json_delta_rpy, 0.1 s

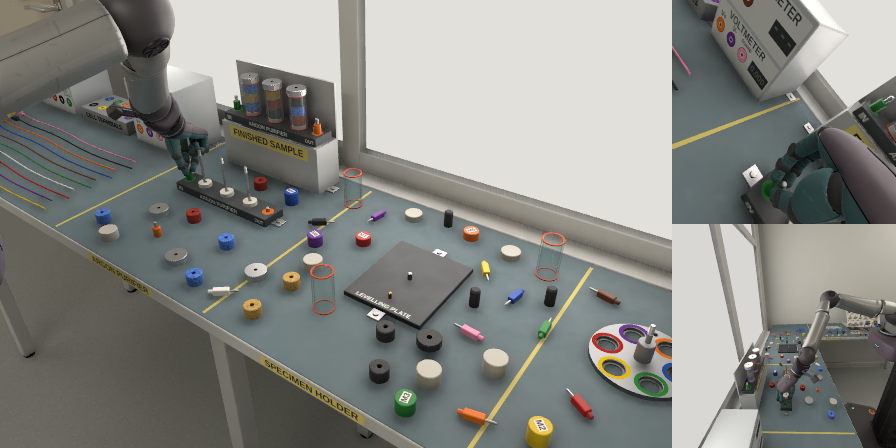R 573 341 49, 1 1 -100, 78 63 1, 4, tips 15 39 124, 23 57 125, 7 59 125, -10 41 60, -21 40 54. Base. Camera 104 -806 665, 51 66 -55, 78 -63 -4

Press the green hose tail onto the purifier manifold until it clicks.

{"arm": {"position": {"x": 0.6, "y": 0.3, "z": 8.4}, "grip": 0.00, "thumb": {"thumb_x": -0.2, "thumb_y": -1.5, "thumb_z": 0.5}, "middle": {"middle_x": 0.1, "middle_y": 1.6, "middle_z": 0.4}}}
